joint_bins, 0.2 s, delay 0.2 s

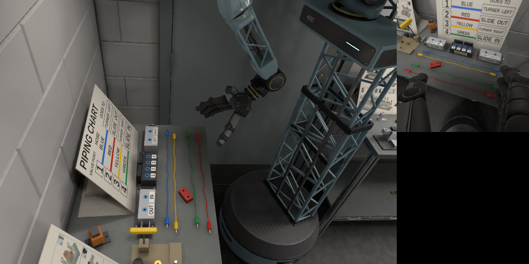R joints 3 77 2 139 1 -84 90, 519 -14 201, 73 -4 -68, -7 -100 -2, 152, tips 0 -93 176, 30 90 178, 0 90 178, -30 90 178. Torso joints 956. Camera 958 721 955, -34 -65 -68, -92 38 9

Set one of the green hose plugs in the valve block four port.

124 133 140 116 152 130 126 255 128 128 128 128 128 128 128 128 128 128 128 128 128
